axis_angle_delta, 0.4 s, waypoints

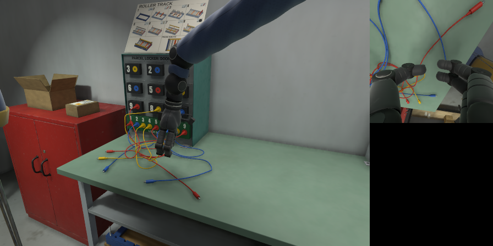R 609 -236 104, -2 14 -99, -98 -21 -1, 22, tips 0 -23 158, 15 21 160, -15 22 160. Base. Camera -42 -608 464, 86 40 -31, 42 -91 1

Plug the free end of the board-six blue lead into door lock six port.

position: -4.8 -0.6 -7.7; rotation: -0.08 -0.01 1.00 22.7; gripper: 2.2; thumb: 0.0 0.0 0.0; index: 0.0 0.0 0.0; middle: 0.0 0.0 0.0
base: 0.0 0.0 0.0
